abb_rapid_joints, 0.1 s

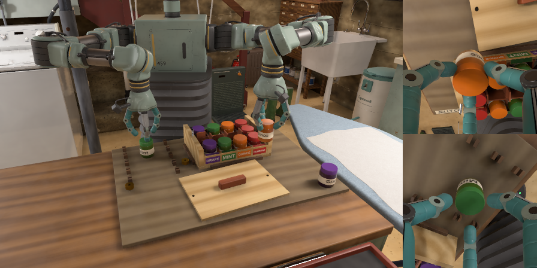R joints 95 23 -94 109 -119 104 33, 443 -53 100, 0 0 -100, -94 -35 0, 50, tips 0 -33 146, 29 16 146, -28 16 146. L joints 108 57 -102 103 -116 110 -38, 479 329 155, 0 0 -100, 67 -74 0, 39, tips 0 28 146, 23 -13 146, -24 -14 146. Torso joints 381. Base. Camera 1283 168 549, -88 -4 -47, -4 100 -1
T_ROB_R: MoveAbsJ [95.0,22.5,-94.0,108.7,-119.3,104.3,32.6], vmax, fine, tool0;
T_ROB_R: g_MoveTo 49.6;
T_ROB_R: Set_thumb [0.0,-33.1,146.2];
T_ROB_R: Set_index [28.6,16.2,146.3];
T_ROB_R: Set_middle [-28.0,16.3,146.1];
T_ROB_L: MoveAbsJ [107.5,56.7,-102.0,103.3,-115.9,109.8,-37.6], vmax, fine, tool0;
T_ROB_L: g_MoveTo 38.8;
T_ROB_L: Set_thumb [0.0,28.2,146.2];
T_ROB_L: Set_index [23.1,-13.3,145.9];
T_ROB_L: Set_middle [-23.6,-13.7,145.9];
Set_torso [380.9];
Set_base [0.0,0.0,0.0];

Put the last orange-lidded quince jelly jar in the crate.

T_ROB_R: MoveAbsJ [95.0,22.5,-94.1,108.7,-119.4,104.4,32.7], vmax, fine, tool0;
T_ROB_R: Set_thumb [0.0,-33.2,146.1];
T_ROB_R: Set_index [27.9,16.4,146.2];
T_ROB_R: Set_middle [-28.1,16.5,146.1];
T_ROB_L: MoveAbsJ [107.4,56.6,-100.0,116.4,-114.9,109.1,-35.0], vmax, fine, tool0;
T_ROB_L: g_MoveTo 23.8;
T_ROB_L: Set_thumb [0.0,19.5,142.5];
T_ROB_L: Set_index [11.4,-6.6,141.1];
T_ROB_L: Set_middle [-11.5,-6.7,141.1];
